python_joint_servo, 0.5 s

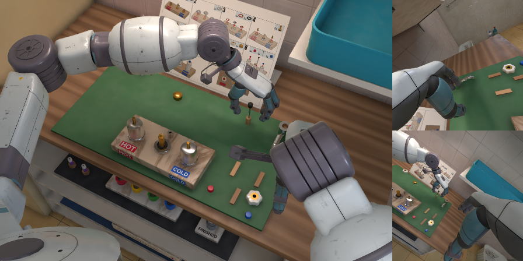R joints 145 47 -70 119 90 -88 48, 627 -79 363, 0 0 -100, 90 44 0, 119, tips 21 -14 152, 30 130 154, 6 130 155. L joints 130 52 -87 92 101 -59 -14, 834 200 125, 0 -1 -100, -61 79 0, 53, tips 21 -21 153, 34 -95 154, 9 -95 154. Torso joints 276. Base. Camera 236 -276 1043, 38 46 -80, 76 -65 -1
right.servo_j([2.528, 0.825, -1.223, 2.071, 1.573, -1.534, 0.839])
right.gripper.move(0.119)
right.move_thumb(0.021, -0.014, 0.152)
right.move_index(0.030, 0.130, 0.154)
right.move_middle(0.006, 0.130, 0.155)
left.servo_j([2.268, 0.903, -1.526, 1.606, 1.770, -1.030, -0.245])
left.gripper.move(0.053)
left.move_thumb(0.021, -0.021, 0.153)
left.move_index(0.034, -0.095, 0.154)
left.move_middle(0.009, -0.095, 0.154)
torso.move(0.276)
base.move(0.000, 0.000, 0.000)

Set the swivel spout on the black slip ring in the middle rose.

right.servo_j([2.530, 0.825, -1.221, 2.073, 1.574, -1.534, 0.842])
left.servo_j([2.214, 0.651, -1.475, 1.253, 1.897, -1.110, -0.597])
left.move_thumb(0.022, -0.020, 0.153)
